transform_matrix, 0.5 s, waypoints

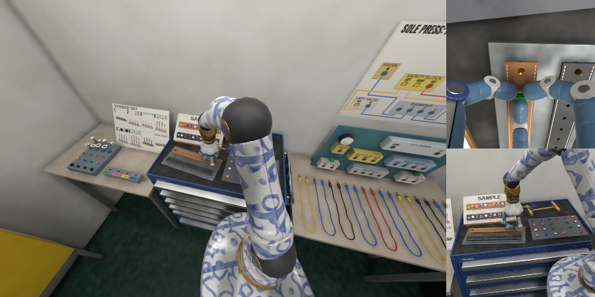R 497 118 989, 0 0 -100, -51 86 0, 10, tips 0 -13 132, 11 6 132, -12 6 133. Base. Camera 18 138 1605, 66 -11 -74, -17 -99 0
matrix: -0.859 -0.511 -0.003 0.497 -0.511 0.859 -0.001 0.118 0.003 0.001 -1.000 0.989; gripper: 0.010; thumb: 0.000 -0.013 0.132; index: 0.011 0.006 0.132; middle: -0.012 0.006 0.133
base: 0.000 0.000 0.000

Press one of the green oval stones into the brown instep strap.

matrix: -0.874 -0.486 -0.002 0.497 -0.486 0.874 0.000 0.118 0.002 0.001 -1.000 0.986; gripper: 0.000; thumb: 0.000 -0.011 0.131; index: 0.006 0.005 0.129; middle: -0.006 0.003 0.129
